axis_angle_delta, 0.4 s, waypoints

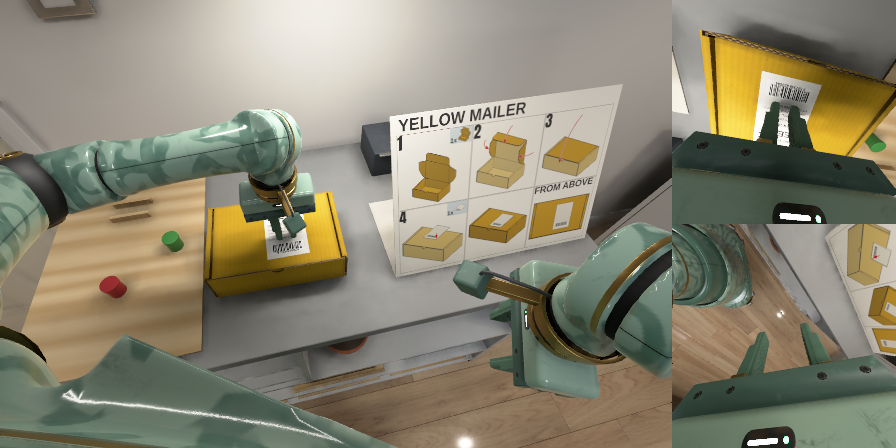R 304 -125 178, 15 3 -99, 98 14 16, 46. L 407 223 91, 1 1 -100, -53 85 0, 14. Base. Head 20 54. Camera 133 25 568, 55 20 -81, 34 -94 0

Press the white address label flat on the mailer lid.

right position: 0.0 0.0 0.0
left position: -0.3 -0.1 -0.9; rotation: -0.19 0.98 0.11 0.2
base: 0.0 0.0 0.0
head: -0.1 0.0
